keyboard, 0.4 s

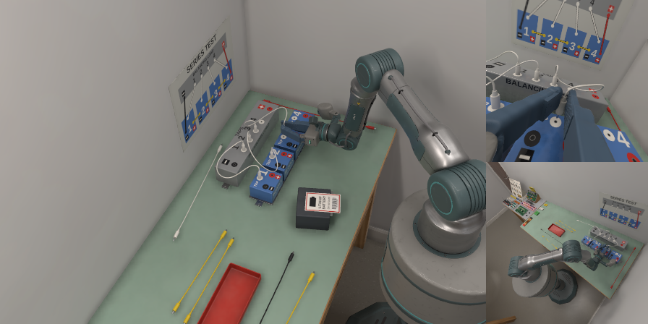R 59 1333 1346, -89 16 43, 44 0 90, 10. Camera 1447, -5 75 66, 100 7 0

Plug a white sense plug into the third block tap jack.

> f4 w1 x3
